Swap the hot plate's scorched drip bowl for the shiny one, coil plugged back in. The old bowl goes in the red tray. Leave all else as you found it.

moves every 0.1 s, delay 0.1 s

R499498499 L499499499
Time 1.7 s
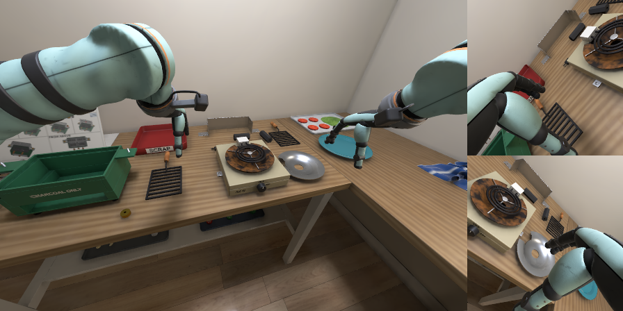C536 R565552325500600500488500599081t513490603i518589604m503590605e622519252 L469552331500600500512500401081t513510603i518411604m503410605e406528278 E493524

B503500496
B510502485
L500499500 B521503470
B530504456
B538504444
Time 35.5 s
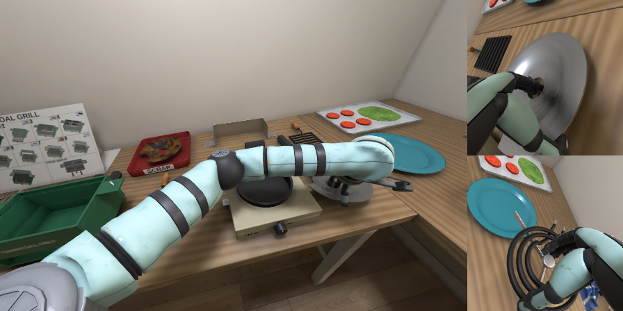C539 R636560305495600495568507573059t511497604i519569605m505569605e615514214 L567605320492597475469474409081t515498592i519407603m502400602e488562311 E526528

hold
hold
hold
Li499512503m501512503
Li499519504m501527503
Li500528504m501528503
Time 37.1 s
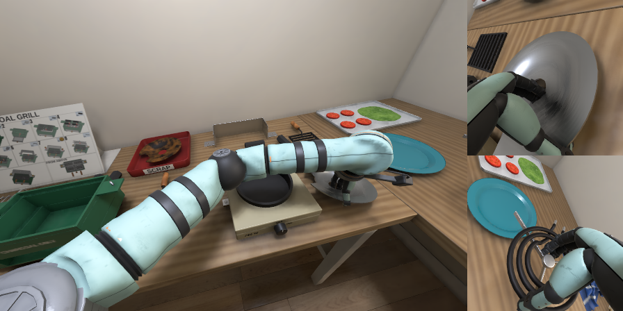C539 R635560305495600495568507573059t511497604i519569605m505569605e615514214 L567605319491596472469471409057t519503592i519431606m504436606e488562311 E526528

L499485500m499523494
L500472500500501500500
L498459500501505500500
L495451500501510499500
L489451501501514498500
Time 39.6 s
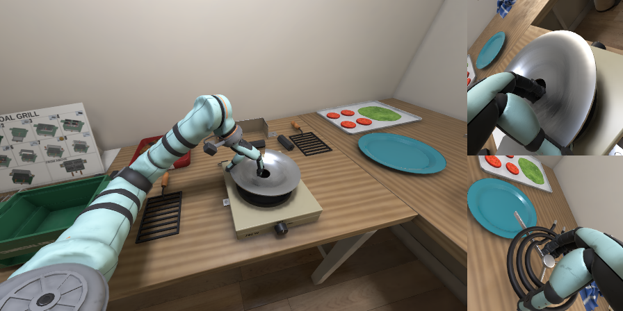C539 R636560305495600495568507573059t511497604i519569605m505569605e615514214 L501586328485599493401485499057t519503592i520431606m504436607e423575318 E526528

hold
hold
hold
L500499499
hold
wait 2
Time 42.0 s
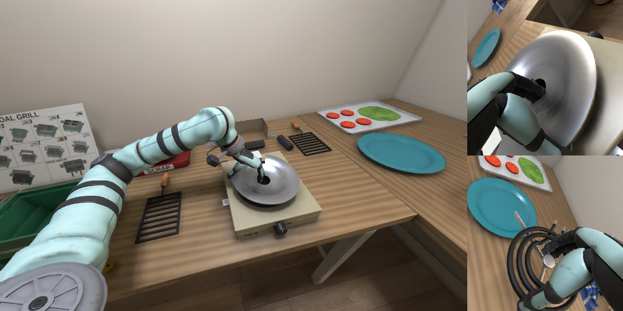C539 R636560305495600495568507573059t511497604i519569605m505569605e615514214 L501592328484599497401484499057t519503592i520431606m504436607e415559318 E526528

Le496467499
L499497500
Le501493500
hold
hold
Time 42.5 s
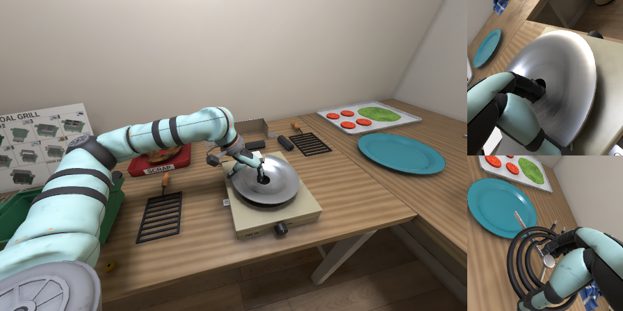C539 R636560305495600495568507573059t511497604i519569605m505569605e615514215 L501591328485599497401485499057t519503592i520431606m504436607e413550317 E526528

hold
L499503499
L499508499
L499508499
L500505500
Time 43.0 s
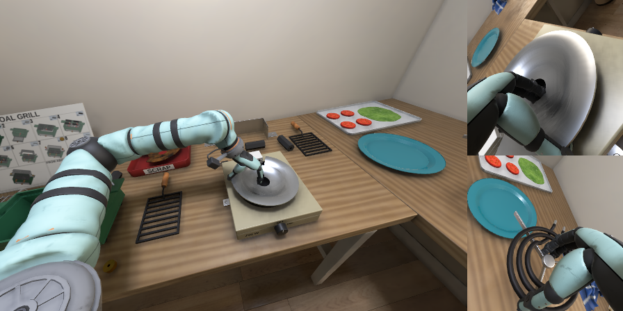C539 R636560305495600495568507573059t511497604i519569605m505569605e615514214 L501595328485599497401485499057t519503592i520431606m504436607e413551317 E526528

L500502499
hold
hold
hold
Lt500499500i500489500m500487501
Li500492501m501474499
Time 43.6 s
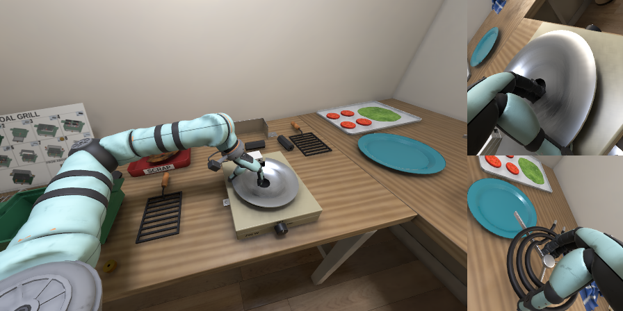C539 R636560305495600495568507573059t511497604i519569605m505569605e615514214 L501595328485599497401485499058t519503592i520429606m504434608e413552317 E526528

Li499494501m501471498
Li499498501m501472495
Li500499501m500495499
Li501497500m500509501
Li502496499m499515503
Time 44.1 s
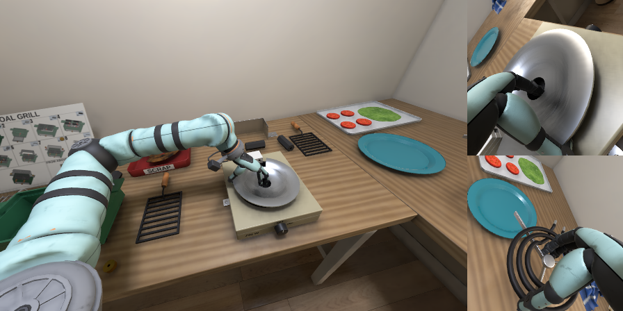C539 R636560305495600495568507573059t511497604i519569605m505569605e615514215 L501595329485599497401485499076t519502592i519419607m505408606e413552317 E526528

hold
Li501494498m500505501
Li501494498
Li500496499
L499499499i500498499
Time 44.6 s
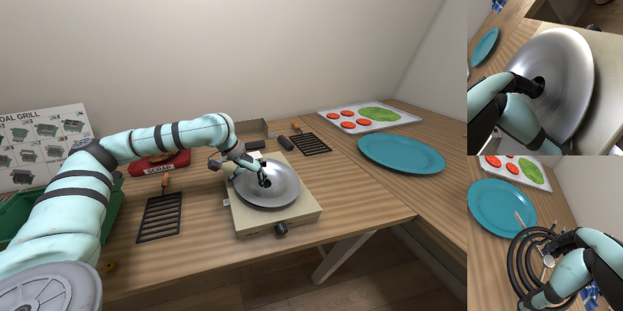C539 R636560305495600495568507573059t511497604i519569605m505569605e615514214 L501595328485599497401485499074t519502592i521414605m505418608e413552317 E526528

L499499499500500499500
L498499499500500496500
L497499498501500493500
L497499498502500490500
L496498497502500489500
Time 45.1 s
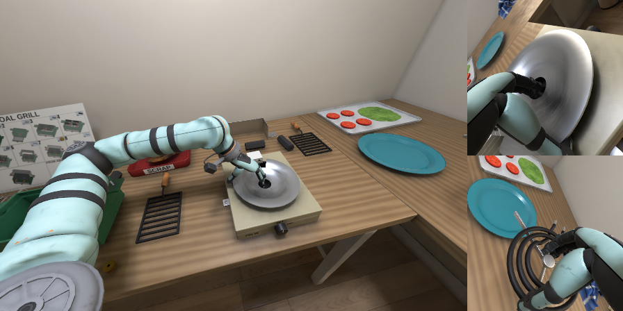C539 R636560305495600495568507573059t511497604i519569605m505569605e615514214 L501596328495600498400495499074t519502592i521413605m505418608e408553315 E526528

L495498498502500489500
R497498499 L493498498501500490500
R487499500500498500500 L490495498500500493500
R474500501500495500500 L487488499500500496500
R462501503501493501500 L489475499
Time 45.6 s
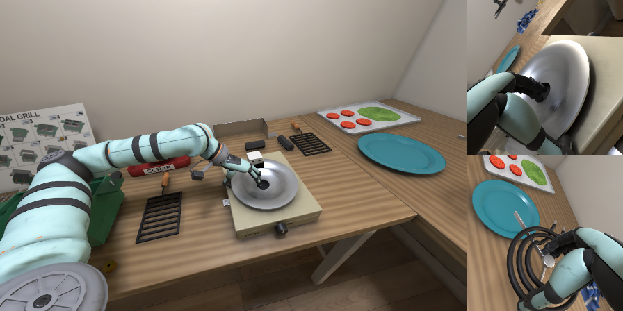C539 R628561305495600495564507577059t511497604i519569605m505569605e615513214 L496592328510599500401510499074t519502592i521413605m505418608e399553309 E526528

R454503503501492501500 L492465501500500501500i499499500m499499498
R450504503500491501500 L487464508500498504500i498499500
R449504504500490501500 L477468515499495506500
R449504504500490502500 L469474521499493506500i498500500m499499499
R449503504500491502500 L464479524499493506500
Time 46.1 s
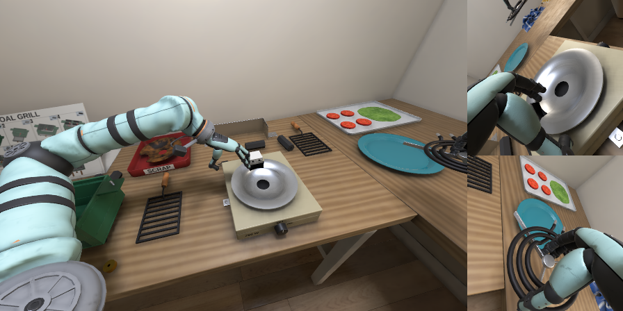C539 R603564308494600494551508586059t511497604i519569605m505569605e613511217 L487577334503600500400503492075t519502592i519412605m504418606e396543305 E526528

R449504504500491501500 L462481525499492507500
R449504504501490501500e489494519 L461482525499492507500
R450504504501490502500 L462482525499492507500
R449503504500491502500 L463482525499492507500
R450504504500491502500 L464483525500492507500
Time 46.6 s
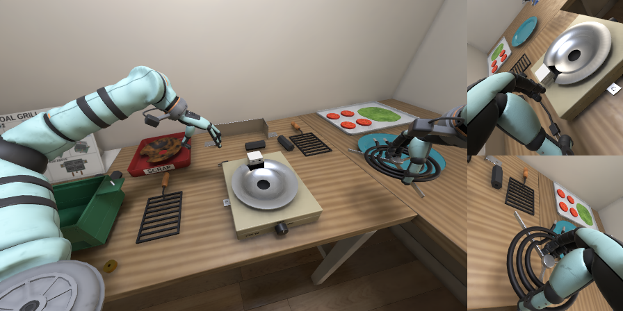C539 R576567311493600494535508593059t511497604i519569605m505569605e608509227 L466567349491600496403491478075t519502592i518412605m503417606e393537300 E526528

R450504504501490502500 L466484523500493506500
R450504504501490502500 L474487518500494505500
R450504503500491501500 L482490512500496504500
R450504503500491501500 L491494505500498503500
R450503504501490502500 L497497500
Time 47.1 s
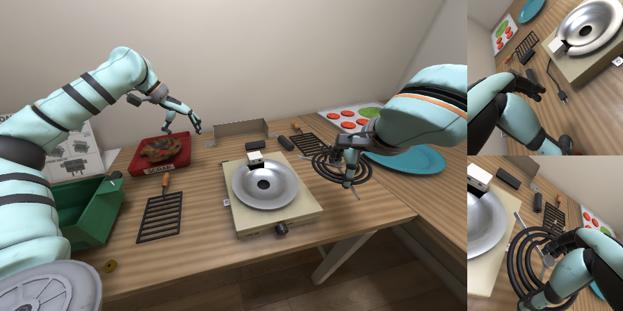C539 R548571313493599492518509598059t511497604i519569605m505569605e598508240 L453562357484599494406483469075t519502592i518412605m503417606e394536301 E526528

R450504504501490502500e475501525
R451504503501491502500
R452505503501491501500
R454507504501492501500
R465515504501493501500
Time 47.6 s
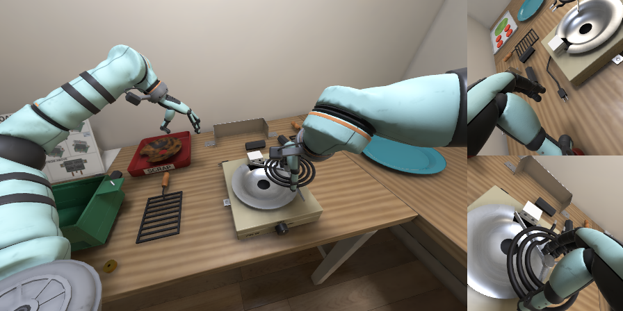C539 R521575316492599491500509600059t511497604i519569605m505569605e583509253 L453562357484598494406483469075t519502592i518412605m503417606e394536301 E526528

R478523503501495501500
R490526502
R498524502500500501500
R501518502
R500512501
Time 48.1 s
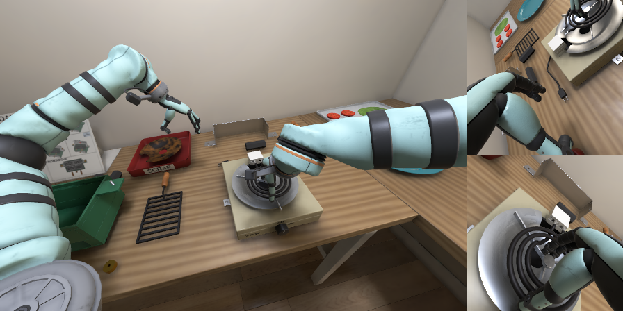C539 R514589318491599491496509600059t511497604i519569605m505569605e578516260 L453562357483598494406483469075t519502592i518412605m503417606e394536300 E526528

R500504500
hold
hold
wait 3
R501498498 L502498498
R502498499
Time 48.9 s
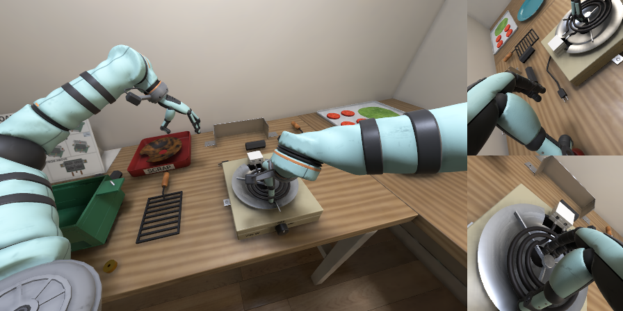C539 R514589318491599491496509600059t510497604i519569605m505568605e578517261 L453562357484598494406483469075t519502592i518412605m503417606e394536301 E526528

hold
hold
hold
R499498500
R498498502
R499498503
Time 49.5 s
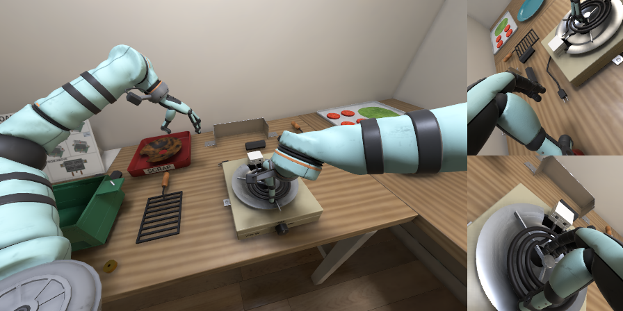C539 R514589319491599491496509600059t510497604i519569605m505568605e578517261 L453562357484598494406483469075t519502592i518412605m503417606e394536301 E526528

R499498503
R499498503
R500498503
R500498503
R499498503
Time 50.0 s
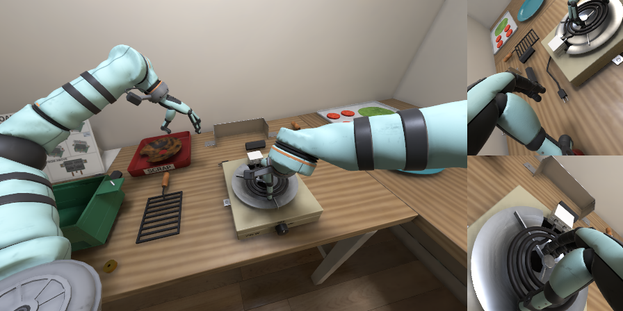C539 R514589321491599491496509600059t510497604i519569605m505568605e577518262 L453562357484598494406483469075t519502592i518412605m503417606e394536301 E526528

hold
hold
hold
R500500503 L501497498
R499501508
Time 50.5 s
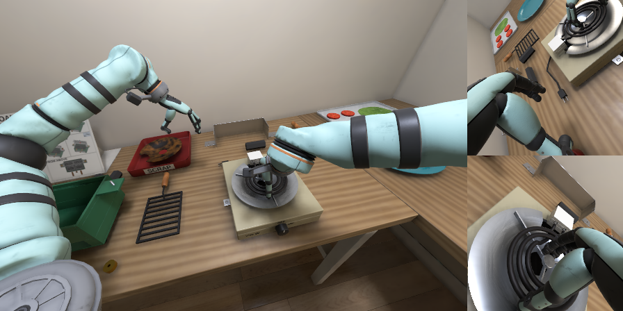C539 R513589323491599491496509600059t510497604i519569605m505568605e576519263 L453562357484598494406483469075t519502592i518412605m503417606e394536301 E526528

R498501510
R498500511
R498500511i501500500m500499500
R499500511t502519503i500499500m500503501
Rm500499500
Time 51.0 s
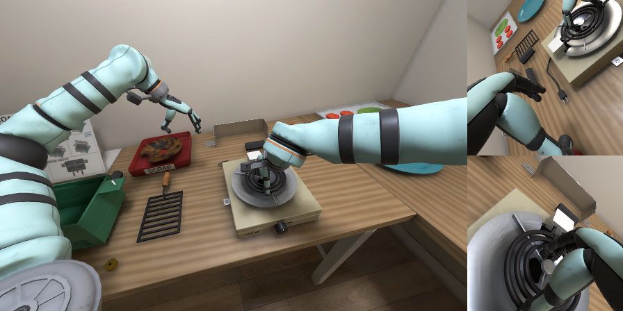C539 R512590328491599491496509600063t508488602i519565605m504562604e573521266 L453561358484598495406483469075t519502592i518412605m503417606e394537303 E526528

Rt502522504
hold
hold
R501500501
R502500496
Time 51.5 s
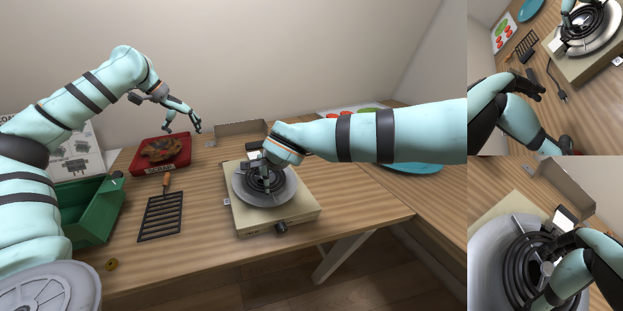C539 R512590328491599491496509600063t509487602i519564605m504561604e574521266 L453561358484598495406483469075t519502592i518412605m503417606e394537303 E526528

R502499493
R502497492
R502497492t501517503m500497499
R502498492t501513502i500496500m500494498
Rt500509501
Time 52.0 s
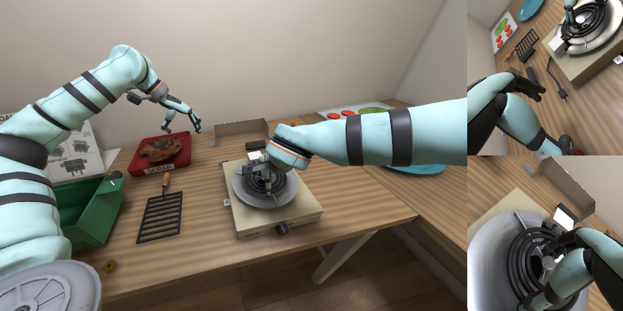C539 R513589324491599491496509600059t510496604i519569606m505567605e576519262 L453562357484598494406483469075t519502592i518412605m503417606e394536301 E526528

Rt500506501
hold
hold
R501499498t500503501i500496500m500495499
R501499499t500501500i500499500m500499500
R500498500t500499500i500501500m500501500
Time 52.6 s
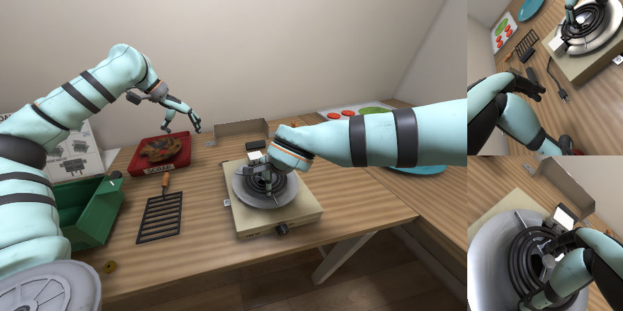C539 R513589323491599491496509600060t510496605i519570606m505568605e576519262 L453561357484598494406483469075t519502592i518412605m503417606e394536300 E526528

R500499501t500499500i500502500m500502500
R500499501t500499500i500503500m500503500
R500497500t500499500i500504500m500503500
R500487500t501496499i500511500m500511500
R501474499t502496499i499511500m499512500
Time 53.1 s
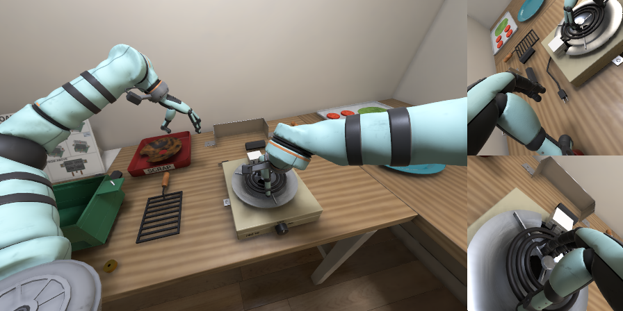C539 R513589325491599491496509600067t510493604i519573606m505572605e575518263 L453561357484598494406483469075t519502592i518412605m503417606e394536301 E526528

R504464496t502497499
R508459493t502500500
R517461487t501502501m499502500
R526466481t501504501
R533470477t500504501
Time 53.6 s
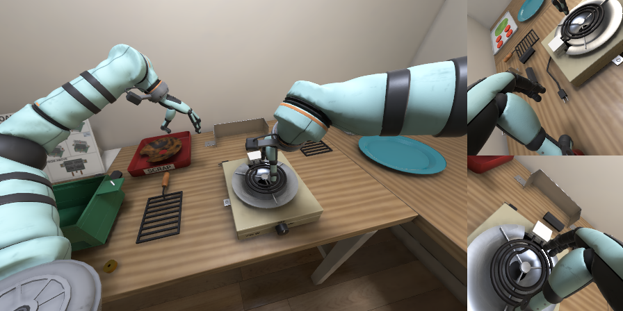C539 R518570321491599491496508600080t512491604i518584606m504583605e583508254 L453561357484599494406483469075t519502592i518412605m503417606e394536301 E526528

R536473474t500504501
R536476474
R534478476t500501500
R527482481
R519487486
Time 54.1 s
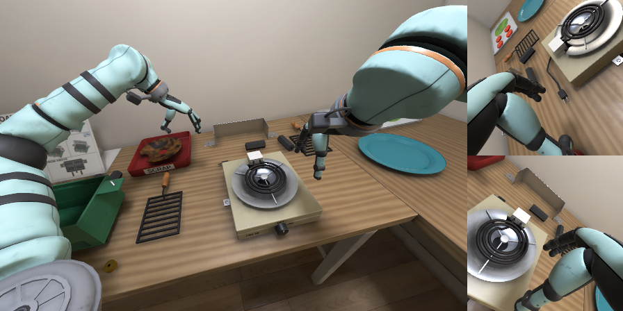C539 R536557309491599492496508600076t513495605i518584606m504583605e597504237 L453561357484598494406483469075t519502592i518412605m503417606e394536301 E526528

R510493492 L500499499
hold
hold
hold
hold
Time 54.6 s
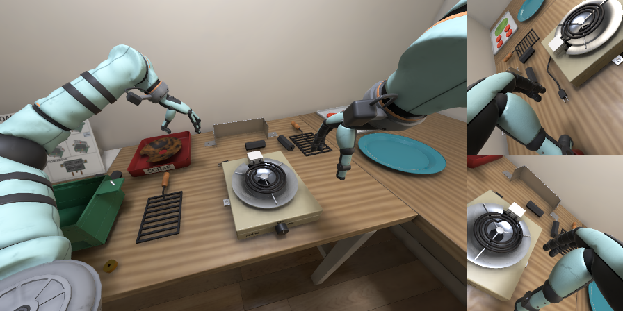C539 R540554306491599491496508600076t513495604i518584606m504583605e599504235 L453562357484598494406483469075t519502592i518412605m503417606e394536301 E526528

hold
hold
hold
hold
hold
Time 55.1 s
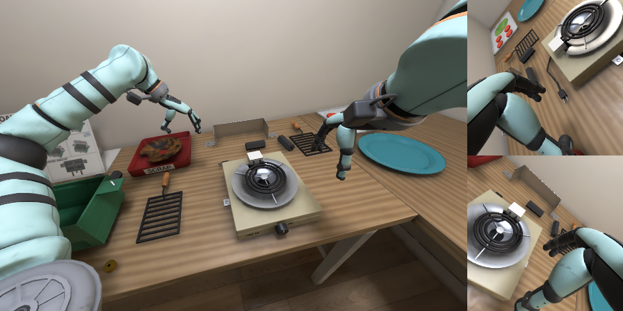C539 R540555306491599491496508600076t513495604i518584606m504583605e599504235 L453562357484598494406483469075t519502592i518412605m503417606e394536301 E526528

hold
hold
hold
hold
hold
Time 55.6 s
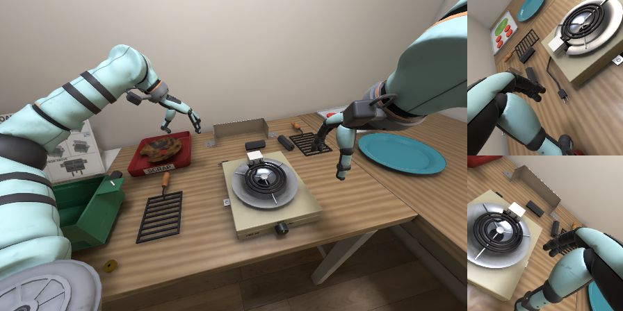C539 R540555306491599491496509600076t513495604i518584606m504583605e599504235 L453562357484598494406483469075t519502592i518412605m503417606e394536301 E526528

done
